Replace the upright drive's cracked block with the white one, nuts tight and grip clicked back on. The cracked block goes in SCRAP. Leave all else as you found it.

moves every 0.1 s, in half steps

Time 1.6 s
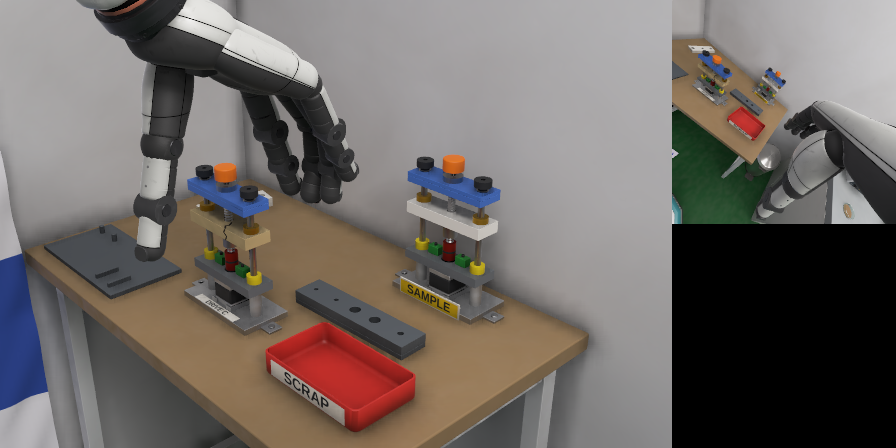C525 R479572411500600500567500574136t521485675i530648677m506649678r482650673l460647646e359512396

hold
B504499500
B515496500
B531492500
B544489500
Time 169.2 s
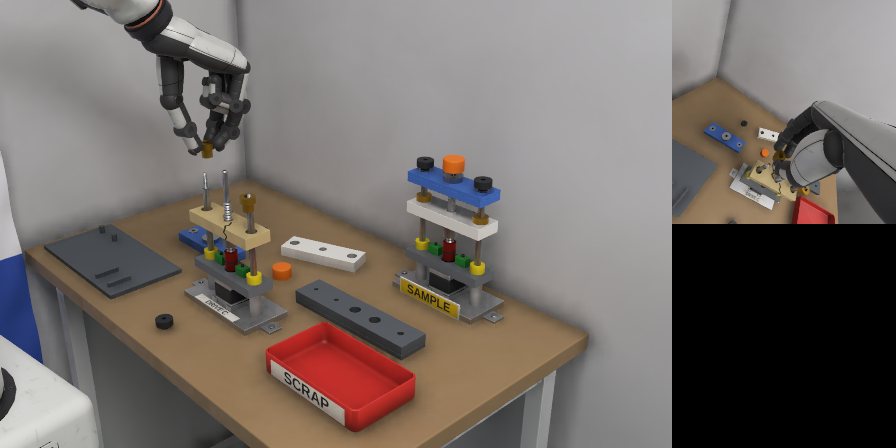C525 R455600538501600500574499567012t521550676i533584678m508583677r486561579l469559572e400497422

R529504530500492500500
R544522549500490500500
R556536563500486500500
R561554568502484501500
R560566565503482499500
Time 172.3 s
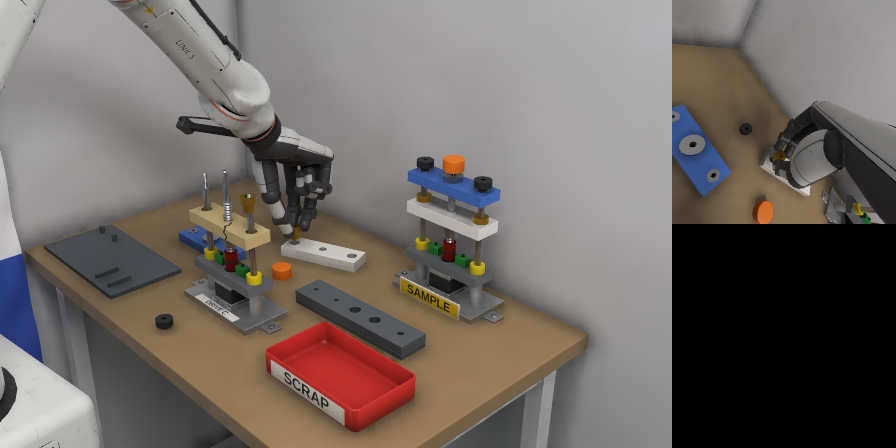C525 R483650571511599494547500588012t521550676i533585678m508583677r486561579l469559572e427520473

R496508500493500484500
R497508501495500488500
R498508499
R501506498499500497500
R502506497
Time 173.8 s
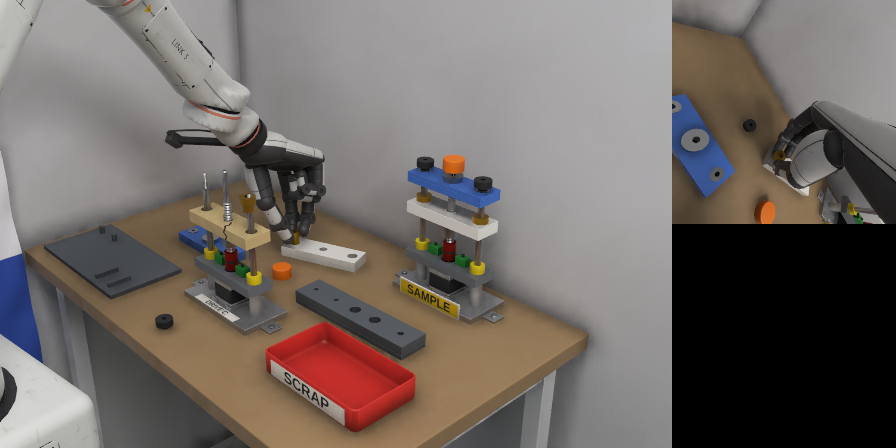C525 R483653571521597489548500588012t521550675i533584678m508583677r486561579l469559572e425522476

R496500500504500505500
R499500497505498512500
R503498495507500516500t504512497
R505498496509500517500
R502498497508500514500
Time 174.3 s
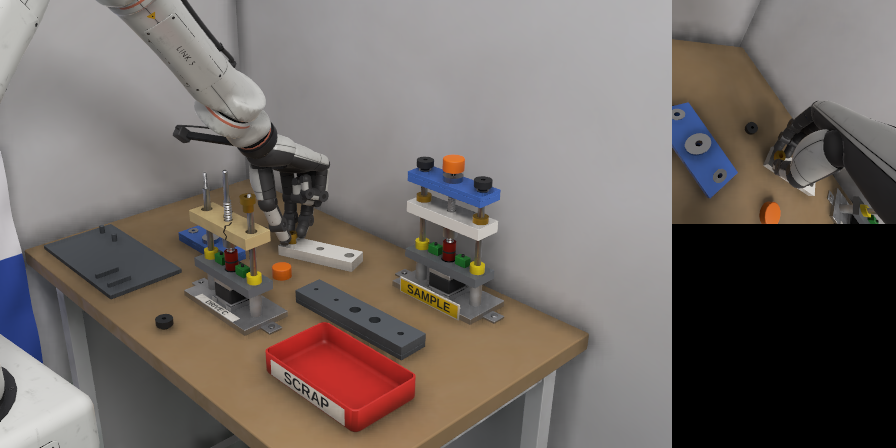C525 R482653572510599494547500588012t521550676i533584678m508583677r486561579l469559572e428522474

R504498497506500510500
R502500497504500509500
R503500495504500509500
R503500495507500508500
R502500497505502507500
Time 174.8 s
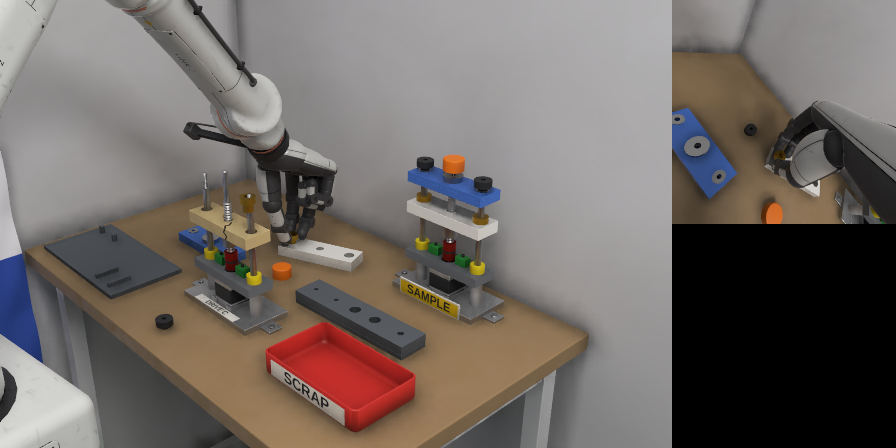C525 R482654571502600499547500588012t522551676i533584678m508583677r486561579l469559572e431522473

R504500497504502505500
Rt501512496
hold
hold
Rt501507498i499495499m500497499
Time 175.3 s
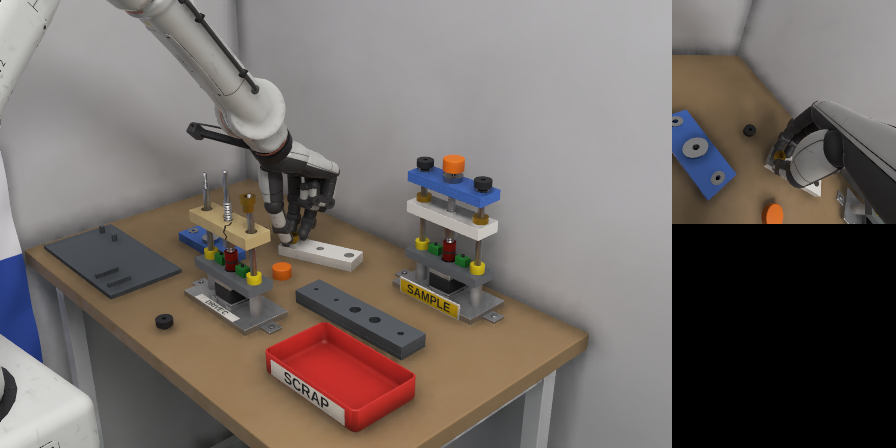C525 R483654572501600500548500588012t521551676i533584678m508583678r486561579l469559572e431522473

Rt501502500i500499500m500499500
Rt500499500i500501500m500501500
Rt500499500i500501500m500501500
Rt500498500i500502500m500502500
Rt500498500i500502500m500503500
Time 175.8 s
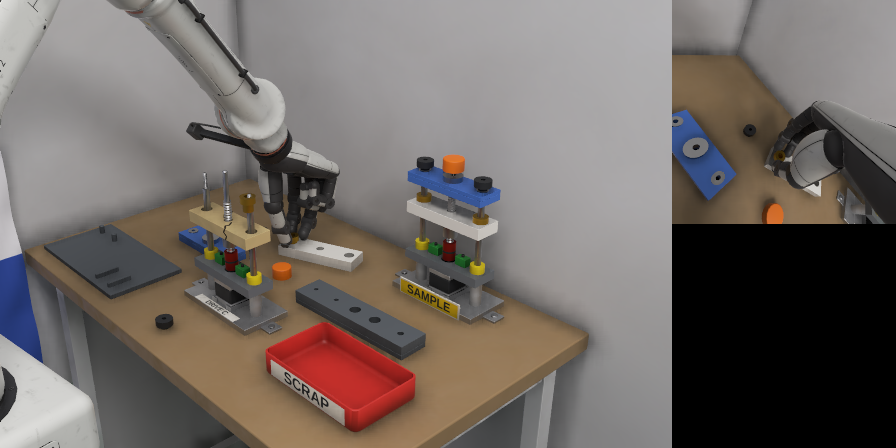C525 R483654572500600500548500588017t521548676i533587678m508585678r486561579l469559572e431522473

Rt500493500i500506500m500507500r500499502l500499502
Ri500505500r500500505l501496504
Rr500498505l500499506
Rt500498500r500497509l501499504
Rm501501500l501500503
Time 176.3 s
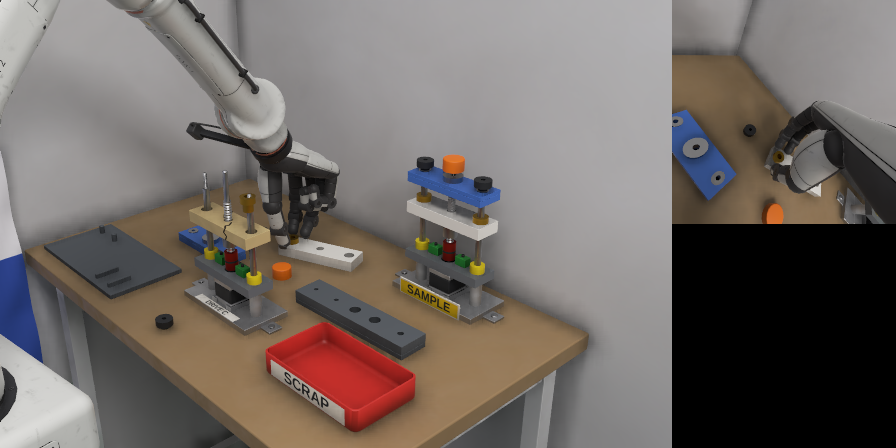C525 R483654572500600500548500588029t521542676i533592678m508592678r486558588l469557578e431522473

Rt500499501r499501505l501498506
Rr500500503
Rr500500503
Rr500499502l501500502
R499492497r500499502
